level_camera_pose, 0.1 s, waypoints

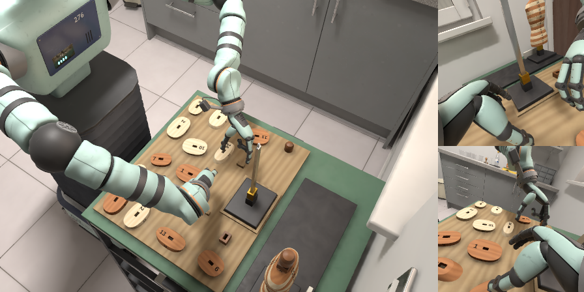R -68 899 508, -33 89 31, 69 0 72, 68, tips 13 -1 105, 18 79 106, 4 80 105. L 41 890 599, -24 90 -37, -82 1 57, 47, tips 12 1 105, 13 -80 105, 5 -37 62. Base. Camera 983, 0 82 57, 100 1 0
R483725377467589531569500572068t500500500i500500500m500500500 L510723400476590463418501557047t500500500i500500500m500500500 B500500500

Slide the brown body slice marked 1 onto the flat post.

R482729388459589521546500589068t500499500i500501500m500499500 L485726427470589466424500565047i500500501 B500499500
